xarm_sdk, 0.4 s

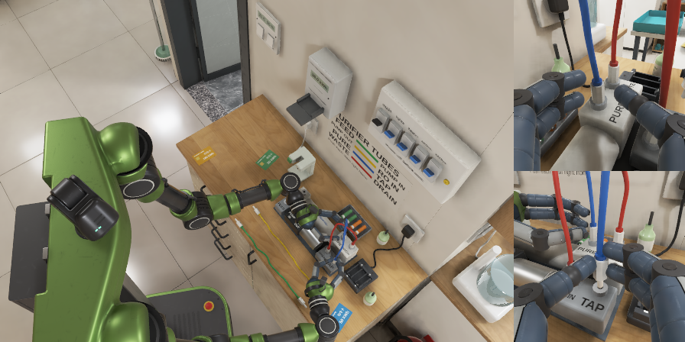R 631 30 971, 62 77 -14, 78 -61 9, 6, tips 0 -11 144, 12 11 147, -12 12 147. L 672 134 966, 80 -57 -18, -59 -80 -12, 26, tips 0 23 145, 12 -21 146, -12 -21 147. Base. Camera 317 -434 2511, 7 48 -87, 99 -16 -1
right.set_servo_cartesian([631.0, 29.9, 971.0, 146.3, -80.3, 85.3])
right.set_gripper_position(41)
right.move_thumb(0.0, -11.2, 144.0)
right.move_index(11.5, 11.5, 147.3)
right.move_middle(-11.5, 12.5, 147.0)
left.set_servo_cartesian([671.9, 134.0, 966.5, -146.0, -77.6, -69.8])
left.set_gripper_position(178)
left.move_thumb(0.0, 22.6, 145.4)
left.move_index(11.5, -20.7, 146.5)
left.move_middle(-11.5, -21.2, 146.6)
base.move(0.0, 0.0, 0.0)

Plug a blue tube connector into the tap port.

right.set_servo_cartesian([644.4, 48.2, 958.7, 146.4, -80.0, 85.1])
right.set_gripper_position(0)
right.move_thumb(0.0, 17.4, 126.5)
right.move_index(11.5, -16.1, 132.8)
right.move_middle(-11.5, -13.1, 133.5)
left.set_servo_cartesian([624.1, 167.5, 1011.1, -146.1, -77.7, -69.8])
left.set_gripper_position(167)
left.move_thumb(0.0, 21.7, 145.2)
left.move_index(11.5, -21.2, 146.4)
left.move_middle(-11.5, -21.3, 146.7)
